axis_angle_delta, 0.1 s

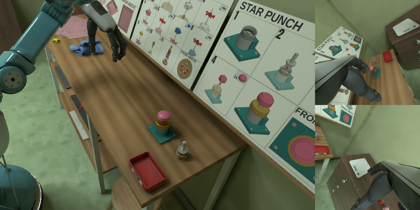R 567 -27 273, 0 0 -100, 100 0 0, 96, tips 15 -12 123, 21 106 124, 4 106 125. L 464 410 269, -1 0 -100, -99 -10 1, 72, tips 15 -3 126, 24 -88 126, 6 -92 125. Base. Camera 900 -24 581, -37 67 -64, 84 54 8

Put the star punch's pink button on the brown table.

right position: 0.0 0.0 0.0
left position: 4.2 1.2 -2.8; rotation: -0.02 -0.11 0.99 4.5; gripper: 6.7; thumb: 0.0 -0.2 -0.2; index: 0.0 0.4 0.0; middle: 0.0 0.5 0.0
